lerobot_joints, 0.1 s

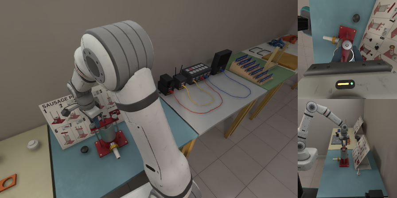R joints -21 20 112 0 48 -94, 501 165 224, 0 0 -100, 91 42 0, 35. Torso joints 537. Base. Camera -2 111 775, 66 -32 -67, -44 -90 0
{"j1.pos": -20.7, "j2.pos": 20.3, "j3.pos": 112.3, "j4.pos": 0.1, "j5.pos": 47.7, "j6.pos": -94.4, "grip.pos": 32, "t1.pos": 537.0, "forward.pos": 0.0, "left.pos": 0.0, "turn_left.pos": 0.0}

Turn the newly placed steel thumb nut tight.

{"j1.pos": -23.5, "j2.pos": 21.1, "j3.pos": 111.1, "j4.pos": -0.1, "j5.pos": 48.2, "j6.pos": -91.3, "grip.pos": 32, "t1.pos": 537.0, "forward.pos": -0.2, "left.pos": 0.0, "turn_left.pos": 0.0}
